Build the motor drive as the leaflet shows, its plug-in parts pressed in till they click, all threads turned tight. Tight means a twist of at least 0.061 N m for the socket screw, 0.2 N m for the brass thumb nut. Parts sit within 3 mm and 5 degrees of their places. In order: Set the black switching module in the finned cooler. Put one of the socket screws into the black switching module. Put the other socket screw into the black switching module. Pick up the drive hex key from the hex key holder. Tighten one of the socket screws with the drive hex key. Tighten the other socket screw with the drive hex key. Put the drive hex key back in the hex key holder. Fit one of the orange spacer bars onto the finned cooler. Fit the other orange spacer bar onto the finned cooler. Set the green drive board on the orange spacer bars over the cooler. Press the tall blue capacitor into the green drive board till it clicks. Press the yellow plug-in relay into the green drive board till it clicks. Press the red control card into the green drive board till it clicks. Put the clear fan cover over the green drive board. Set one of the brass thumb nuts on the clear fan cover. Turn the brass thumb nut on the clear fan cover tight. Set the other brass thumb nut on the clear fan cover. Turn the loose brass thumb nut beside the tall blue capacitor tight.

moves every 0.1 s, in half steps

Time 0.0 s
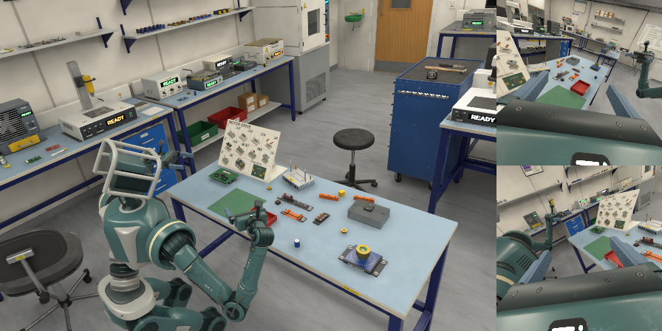C530 R467703524464508593593510535110e456766460 L400706634595507471471501404110e313766630

hold
R500496500 L500496500
R500486500e500486500 L500486500e500486500
R500472500e498470500 L500472500e500470498
R500458500e500458500 L500458500e500458498
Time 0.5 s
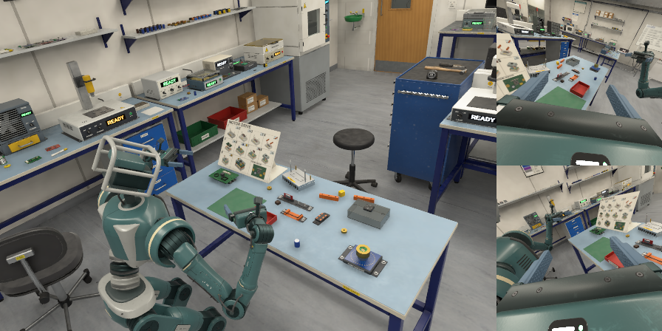C530 R467698524464508593593510536110e456763460 L400701635595507471471501404110e313763630

R500448500e504450499 L500448500e501450504
R500444500e507448497 L500446500e501448506
R500452500e502452498 L500452500e500452502
R500454500e500456500 L500454500e500454500
R500456500e500456502 L500456500e500456500
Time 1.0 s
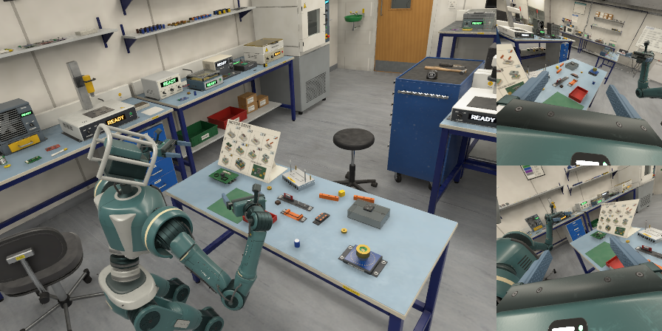C530 R467685524464508593593510535110e457750460 L400688634595507471471501404110e313751631

R500454500e500456500 L500454500e500456500
R500458500e498458500 L500458500e500458498
R500456500e500456500 L500456500e500456500
R500458500e500458502 L500458500e498458500
R500458500e500458500 L500456500e500456500
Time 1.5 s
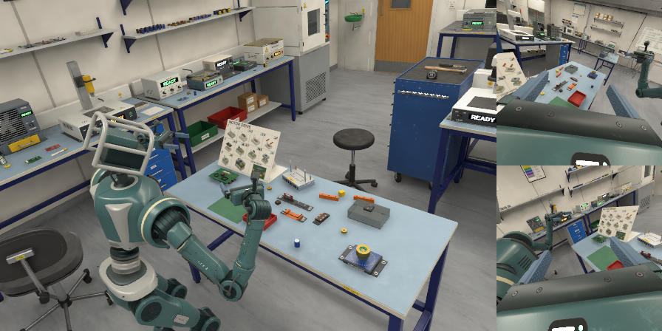C530 R467674524464508593593510536110e457738460 L400677635595507471471501404110e313739631

R500464500e496462501 L500462500e499462496
R500472500e491470502 L500472500e498470491
hold
hold
hold
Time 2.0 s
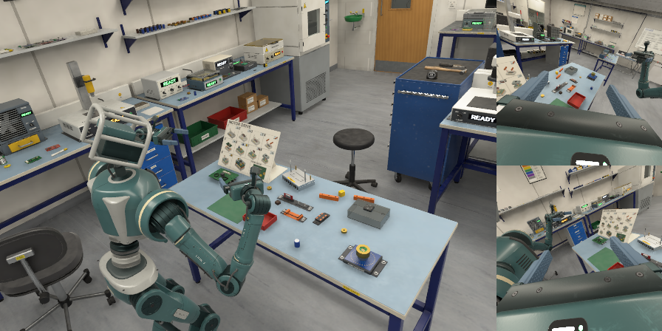C530 R467669524464508593593510535110e456733460 L400672635595507471471501404110e313733629

hold
hold
hold
R500496500
R499492504504498499500
R496486509509496498500e502498502
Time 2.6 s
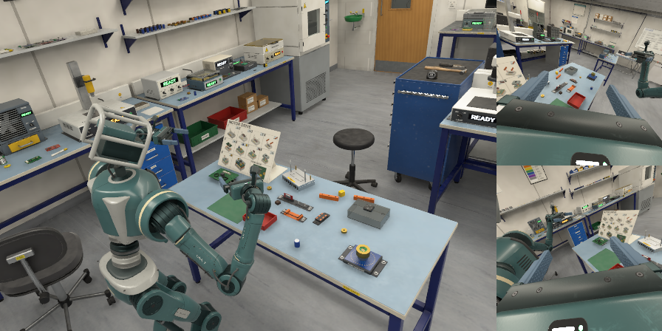C530 R467668525463506593593509537110e457732460 L400672634595507471471501404110e313733630

R495478515513496495500e502496500
R494470521518496493500e506494501
R495462525524494493500e507496504
R494456529528494494500e509494504
R494448531532496494500e509492504
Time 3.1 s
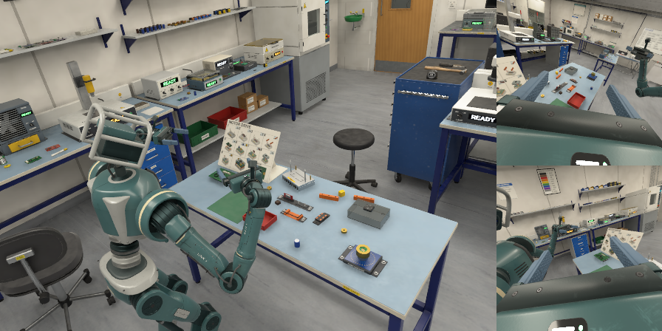C530 R465659531458490590591496541110e458731461 L400672635595507471471501404110e313733630

R495444532536496495500e511492506
R499440535540498496500e511492506
R505438536541502498500e513490507
R508438538541508500500e513488507
R517440538540512504500e513488507
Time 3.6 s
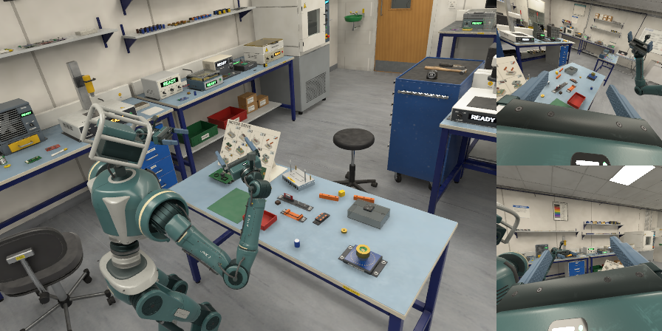C530 R466643541459460582591480536110e462728463 L400672634595507471471501404110e313733630

R526446542540516506500e513488507
R536452544535522509500e513488505
R545462548530528514500e513486507
R553474550525534517500e513484505
R560486553518538520500e515482505
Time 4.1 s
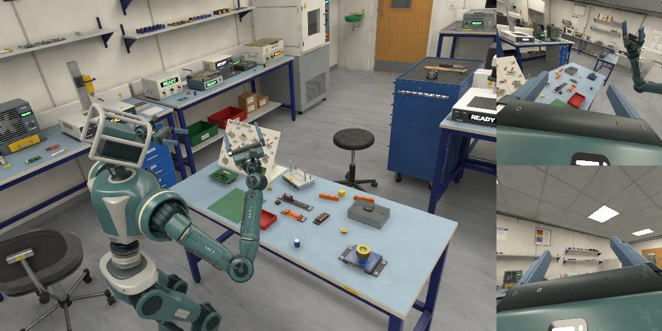C530 R477633553483435574598484508110e466724465 L400672635596507471471501404110e313733630

R564500556510538522500e517480508
R566514558501538527500
R565530562492538531500
R560542565483534533500e520470510
R552556566477528534500e521470515
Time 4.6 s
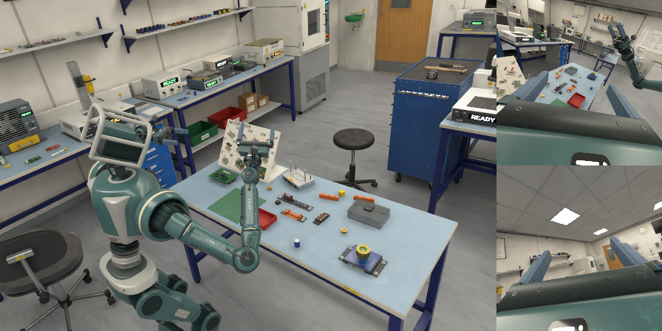C530 R491638568520438576597506479110e470718467 L400672634595507471471501404110e313733630

R541574568468524536500e521466515
R532588564461522539500e524460511
R519598557455518538500e522458511
R511610547450514535500e520458510
R503614533446512532500e519458508
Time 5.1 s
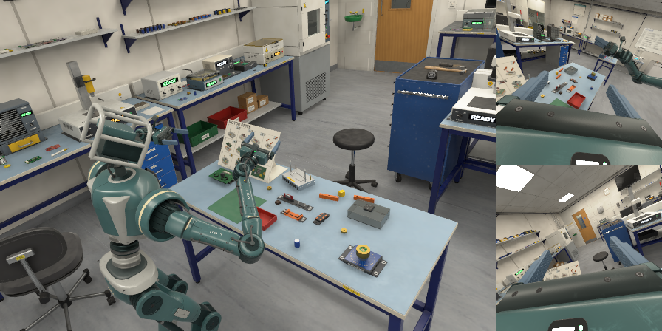C530 R499664584550484585585524454110e476709471 L400672635596507471471501404110e313733630

R496618520443512529500e517458508
R491614504444510525500e513462507
R488608491447508522500e509468504
R488600481449506518500e508472502
R487586475452506515500e508472500
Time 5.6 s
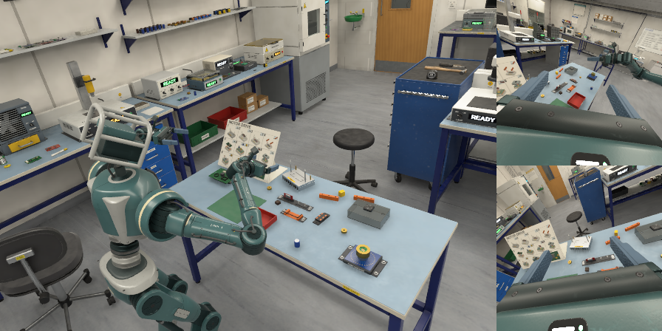C530 R496692583556534576577513438110e479700472 L400672635595507471471501404110e313733629

R487572473457504511500e507474504
R487560473463504509500e505480503
R491546476472502506500e502488500
R492532480480502506500e502488500
R495520487487502503500
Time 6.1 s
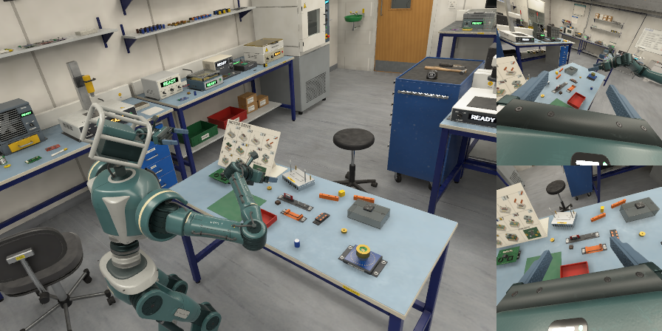C530 R494705577555555563575501434110e480695472 L400672634595507471471501404110e313733629

hold
R500502500
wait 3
L500498498
L501492494501502496500
L505482487502506490500e502496502
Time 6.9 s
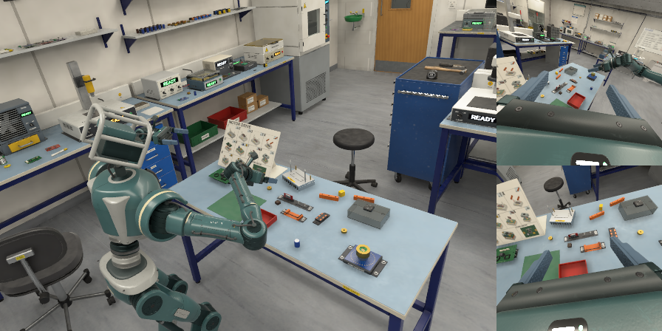C530 R493706577555557561575500433110e480695473 L400672634595506471471501404110e313733630

L509470477503510484500e501492506
L510458469502514480500e502488511
L512446462501516474500e506488511
L510436459501516467500e507486514
L507428457499518463500e507484516
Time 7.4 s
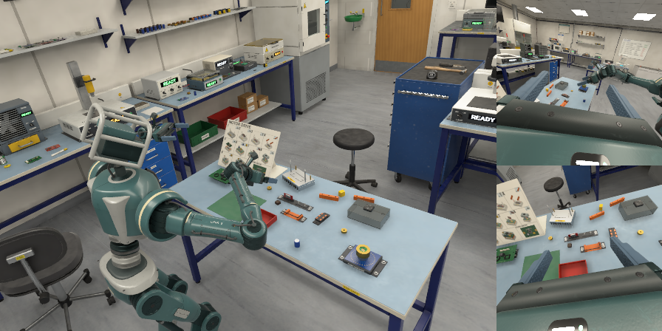C530 R493706577555557561575500433110e480695473 L402662627591491461461509408110e314730632

L505422458496518462500e509480518
R500498500 L504418462492514462500e509478518
L504418470486512460500e507476518
L504418480479508461500e507474518
L509424498474502466500e507474518
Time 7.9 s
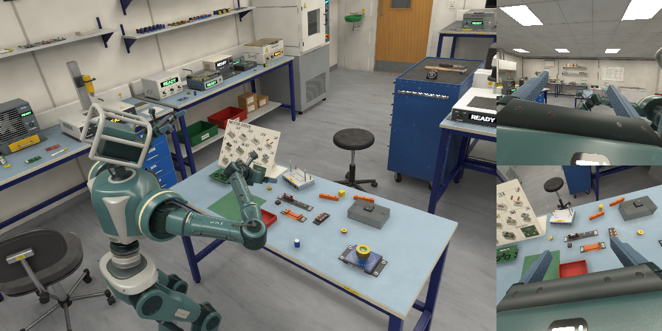C530 R493706577555557561575500433110e480695473 L404639617575454452454517413110e316723637

L516432511469494471500e507472518
L527446528465488481500e506470520
L536464542461482490500e502466519
L547484557461476500500
L560508565463468513500e505468515
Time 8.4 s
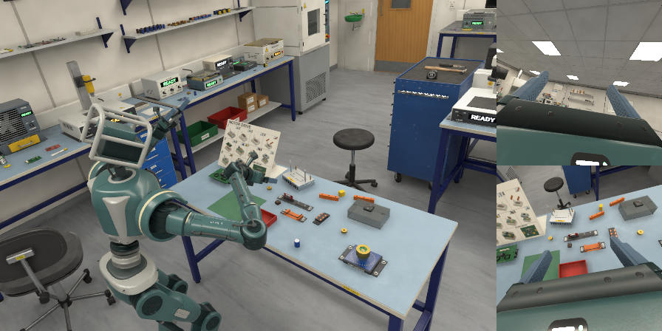C530 R493706577555557561575500433110e480695473 L412627625571433479467494406110e318715642

L565534571465464523500e499464516
L571566574466462536500e495464515
L565588573471462543500e495466513
L558610567477462554500e496466511
L543626560481462561500e494466511
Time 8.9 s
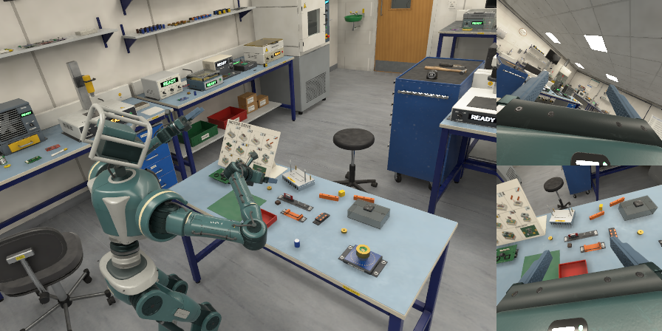C530 R493706577555557561575500433110e480695473 L428644643589459522506464407110e317707646

L526636550487466565500e492468509
L512642541488472567500e490470508
L497640534492476568500e493474507
L482632527494480566500
L470620518495484564500
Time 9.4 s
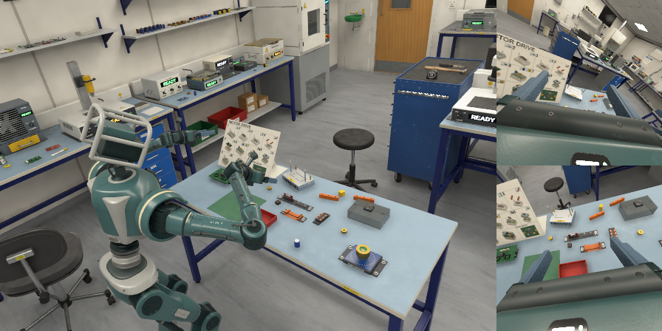C530 R493706577555557561575500433110e480695473 L431680654587516546549473417110e316700648

L463606513496488558500
L460592508497492553500
L462576504497494544500
L467556501497496534500
L473540501497498526500e498488502
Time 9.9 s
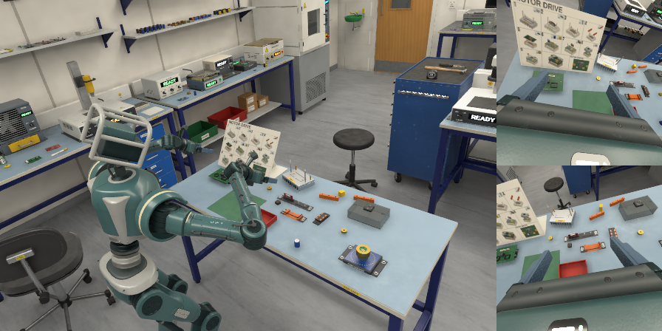C530 R493706577555557561575500433110e480695473 L421702656569552551562496421110e315696648

L482526500499500516500e494490501
L492512500500500508500
hold
hold
hold
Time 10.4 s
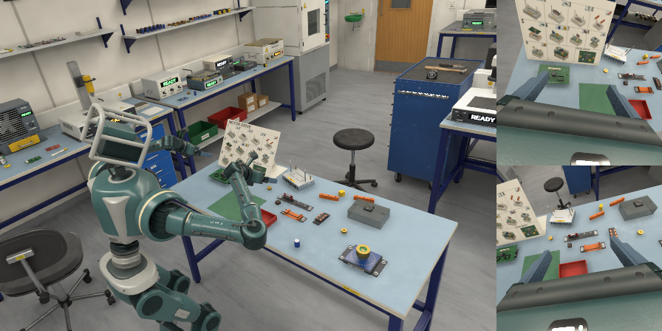C530 R493706577555557561575500433110e480695473 L419706656564557551562501422110e314695648

B501500497
B503500490
B507499480
B510498470
B513498460
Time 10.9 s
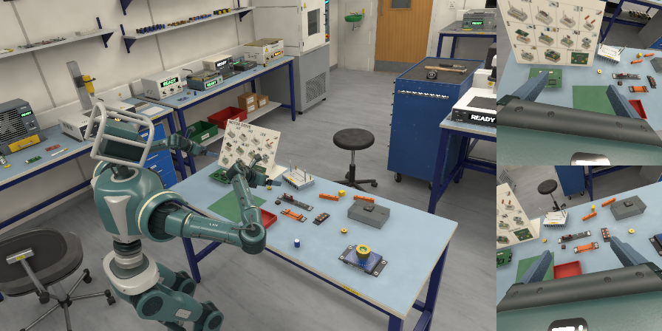C530 R499706569559557558570500429110e479695468 L430706653567557547557500418110e323695652

B516497451
B519497443
B521496436
B523496429
B525495424
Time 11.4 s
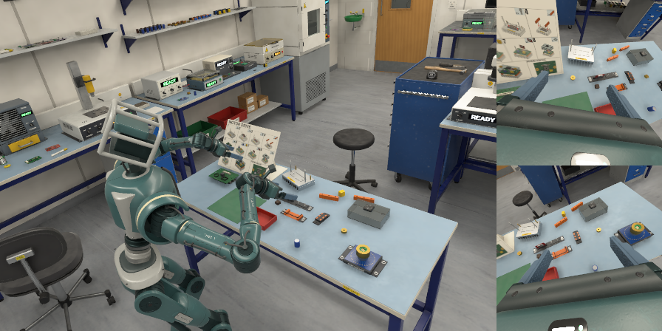C530 R515706542570557543552500415110e474695448 L467706639576557530537500407110e359695661

B526495420
B527494418
B527494416
B527494416
B527495417
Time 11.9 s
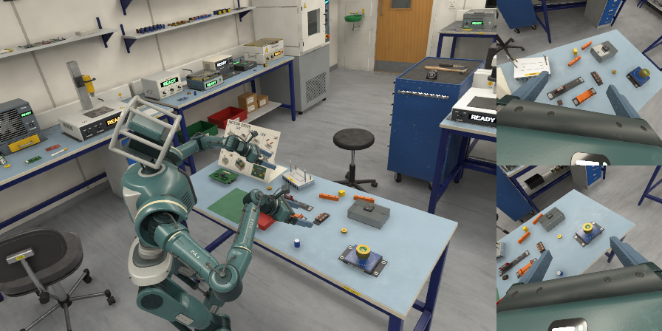C530 R527706500580557520525500403110e459695424 L509706608582557506507500400110e413695661

B526495420
B525495423
B524495428
B522496434
B519497442
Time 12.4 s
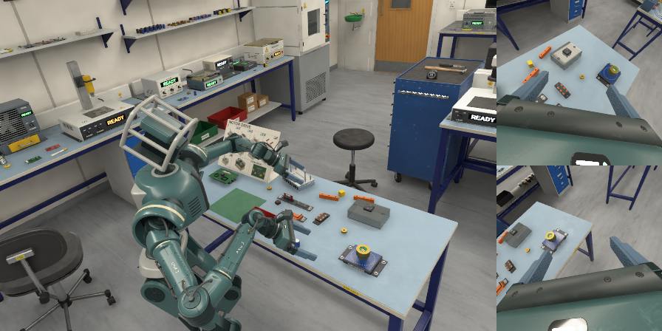C530 R526706463582557499499500400110e440695406 L537706571580557485481500402110e459695647

B516497450
B513498458
B511498467
B508499477
B504499488
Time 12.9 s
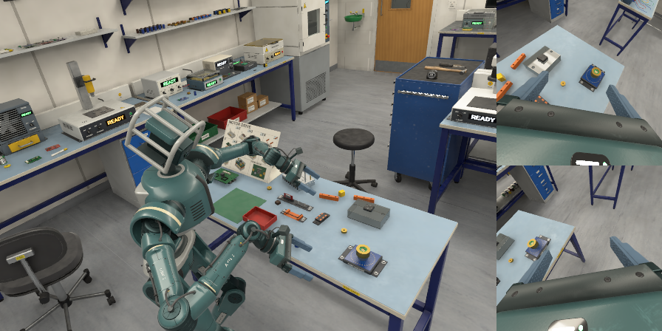C530 R522706445581557489486500401110e429695399 L547706551578557475469500405110e482695635

hold
hold
hold
hold
hold
hold
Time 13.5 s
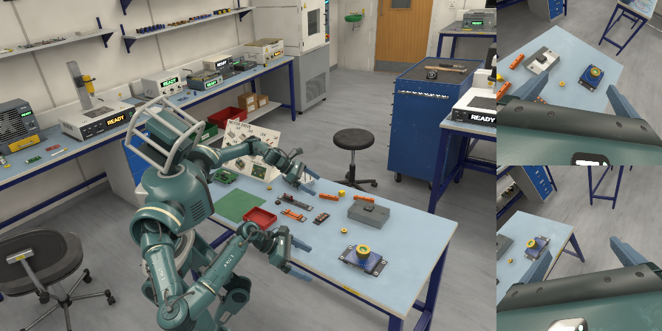C530 R522706445581557488486500401110e428695399 L547706551578557475469500405110e482695634

L500506500493496505500
L500512500486490509500
L498520500476484516500
L498524500469480522497
L498528500462476525500
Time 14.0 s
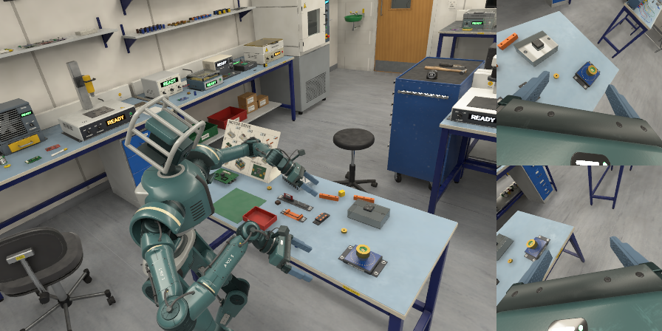C530 R522706445581557488486500401110e428695399 L546710551573562472482479404107e482697634

L498530500460474526500
L496532499462474527500
L496530499462474527497
L496530499461472529500
L498530500461470529500
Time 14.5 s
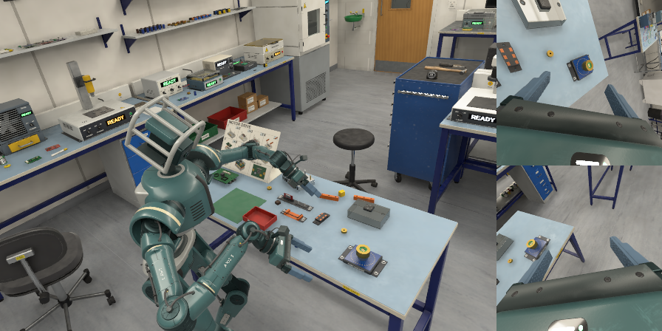C530 R522706445581557488486500401110e428695399 L546717551566568467510448415104e480701635

L498528500463470529500
L496526499465470530497
L496524499466470528500
L496526501466470528500
L498524502465470530500
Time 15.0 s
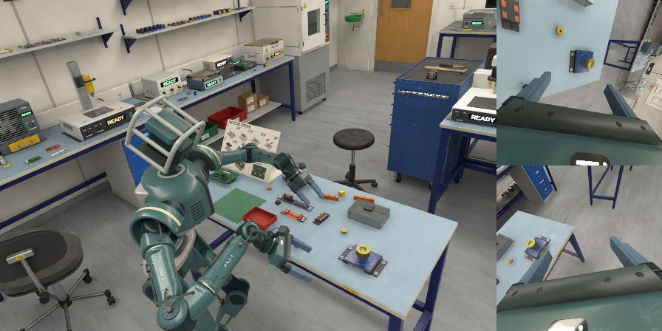C530 R522706445581557488486500401110e428695399 L545725551557572460549431447101e478706635

L498524502465468530497
L496522501467468530500
L496522501467468530500
L498520502469468530500
L498520502469466530497
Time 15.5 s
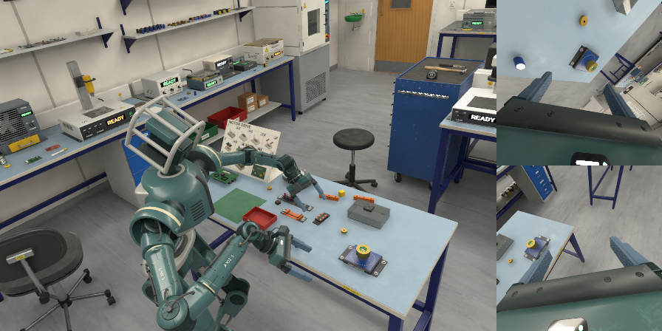C530 R522706445581557488486500401110e428695399 L544730551550573454576437482098e475709636

L497520504469466530500
L497520504469466530500
L497518504469466530500
L497518504471466533497
L499518506471466533500
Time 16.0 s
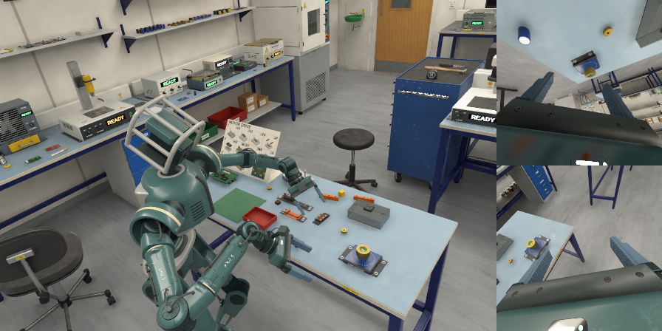C530 R522706445581557488486500401110e428695399 L543735552544573448590462522092e472713637

L499516504471466531500
L499516506471466531500
L499516506473466533497
L501516506473466533500
L501514506473466533500
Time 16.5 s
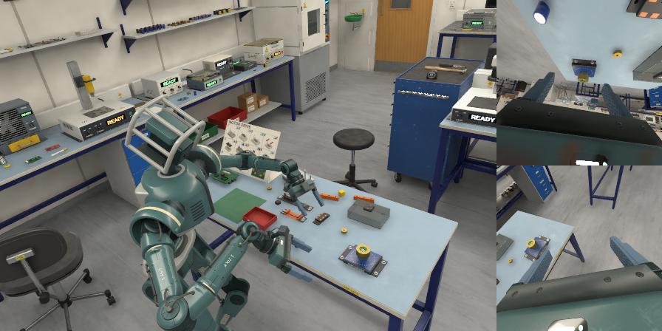C530 R522706445581557488486500401110e428695399 L543739553540571442583498555089e469716637

L500516508473466533500
L502514509473466533497
L502516509473466533500
L502514511475464534500e489502506
L502514511475466534500
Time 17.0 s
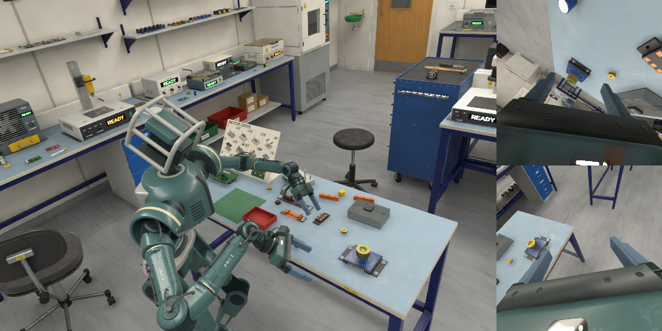C530 R522706445581557488486500401110e428694399 L544743556538568437557536573086e466718638

L502512511475466534497
L504512511475466534500
L504512511475464534500
L503514513475464534500
L503514513475466534500
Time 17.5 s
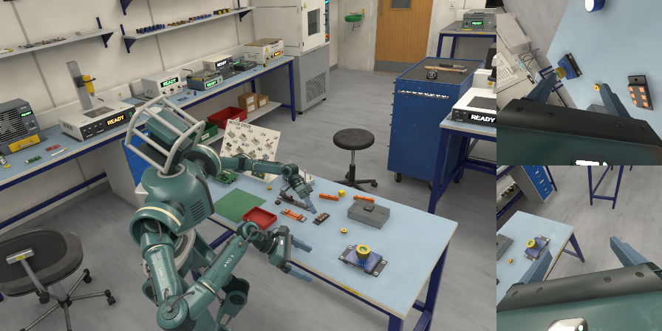C530 R522706445581557488486500401110e428694399 L545746559538564434518566573083e463720639

L505512513475466534500
L505512515475466534496
L505512515475466534500
L507512518475466534500
L507512518473464533500
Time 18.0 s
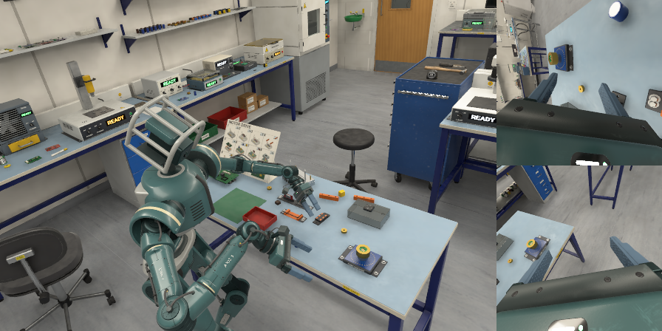C530 R522706445581557488486500401110e428694399 L546750563540560431471580552079e460722640

L507512518473464533500
L506512520474466536500
L506512520475466534496
L506512520473466533500
L506514522473466533500
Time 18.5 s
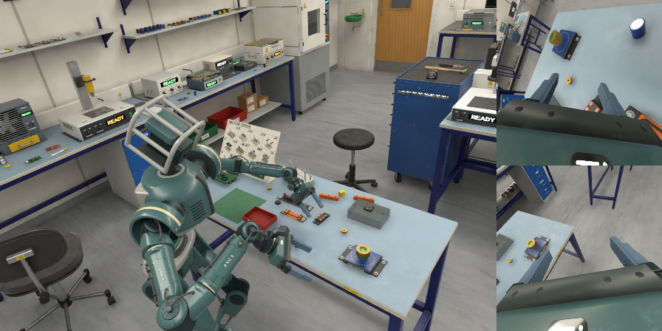C530 R522706445581557488486500401110e428694399 L548753568545556430435574517075e456723640

L507512524473466533500
L507514524475466534500
L507512524473466533500e492496509
L507512526473466533500e490496508
L506514528473466533497
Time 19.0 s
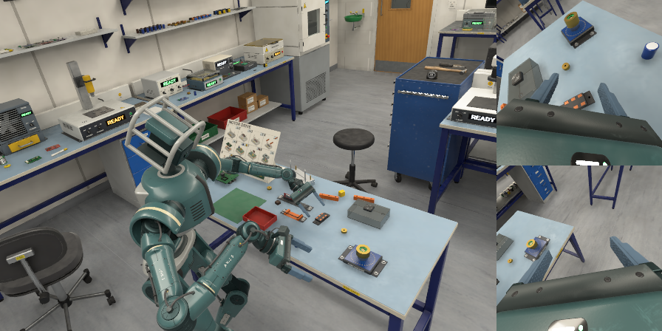C530 R522706445581557488486500401110e428695399 L550756575550552431416550478075e453723642

L508512528473464533500
L506514528473464533500
L508512528471466531500
L506514528474468529500
L507512526476470526500
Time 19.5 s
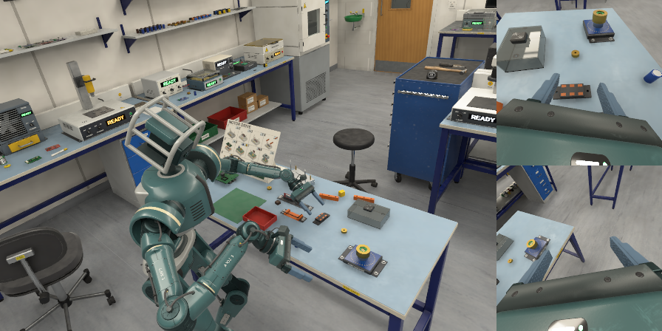C530 R522706445581557488486500401110e428695399 L551759581555550434418520447072e450723643

L504510521481476521500
L503508517484482517500
L503506513489486512500
L502504509493490507500
L502502502497496504500
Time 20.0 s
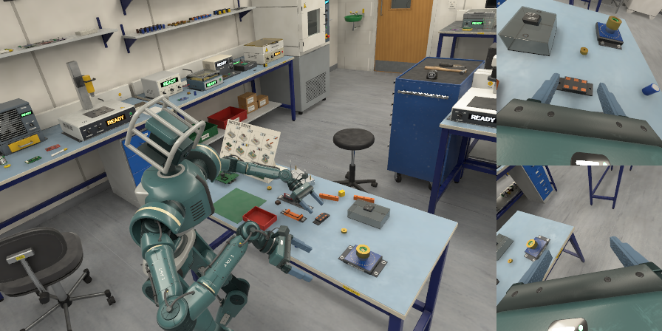C530 R522706445581557488486500401110e428695399 L552761586559550436426500432072e449723644

L500500500
hold
hold
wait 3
L510516492
L519532486
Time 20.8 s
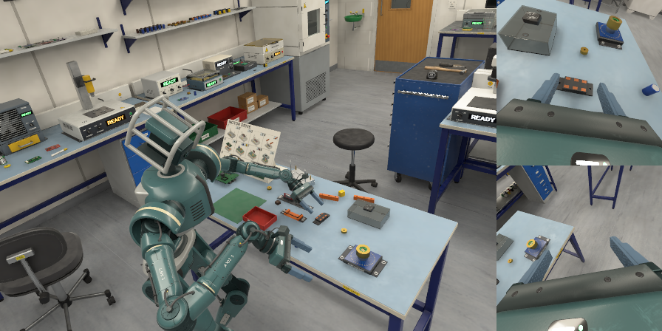C530 R522706445581557488486500401110e428695399 L553762585559550436426500432072e450724643

L522540480
L520536484
L513532486
L510524490
L506514493
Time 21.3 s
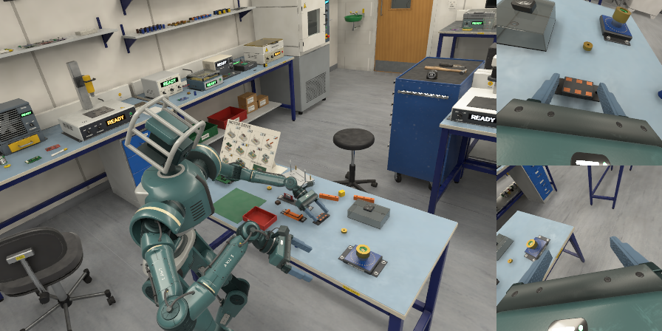C530 R522706445581557488486500401110e428695399 L558771581558550436426500433072e454731636

hold
hold
hold
L500502502500500500493
hold
L500500500
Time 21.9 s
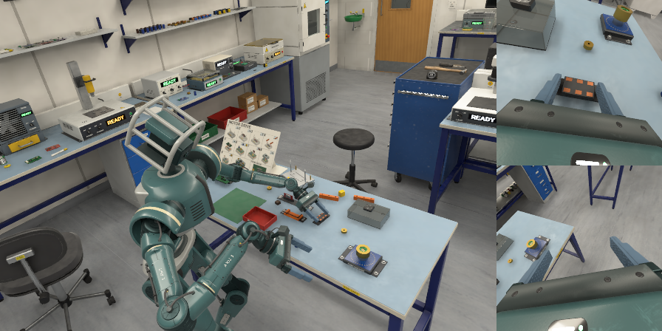C530 R522706445581557488486500401110e428695399 L558772581559550436426500433066e454731635

L500500500500500500493
hold
L500500500500500500493
hold
hold
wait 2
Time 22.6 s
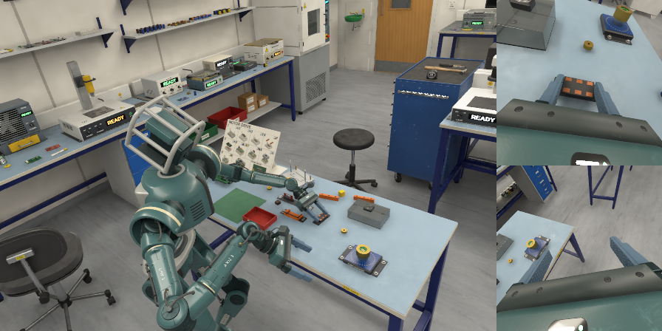C530 R522706445581557488486500401110e428695399 L558772581559550436426500433058e454731635

L500478500
L498456498502504500500
L498450498507514504500
L495464497515524507500
L492480498521536508500
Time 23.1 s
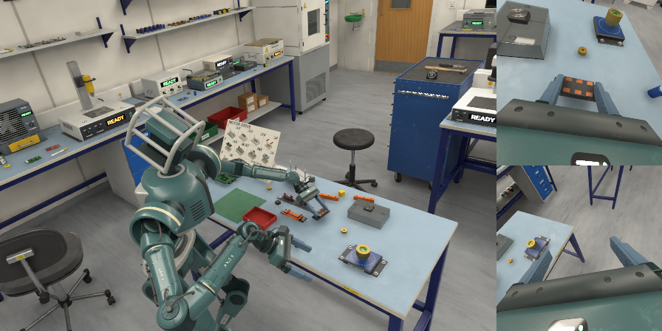C530 R522706445581557488486500401110e428695399 L557765580553554435422501437058e457726638

L490494498526542512500
L488498498528546512500
L488498498528546512500
L487498501529546510500
L489496502529548508500
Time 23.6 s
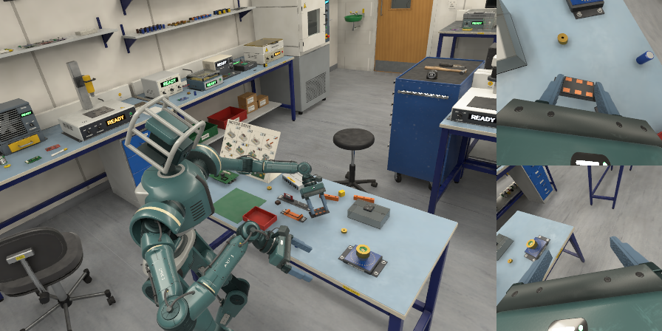C530 R522706445581557488486500401110e428695399 L554763580518575437403503476058e471720633

L489496502530548504500
L491496502528548502500
L491496504529548500500
L493496505527548495500
L493496505526548493500
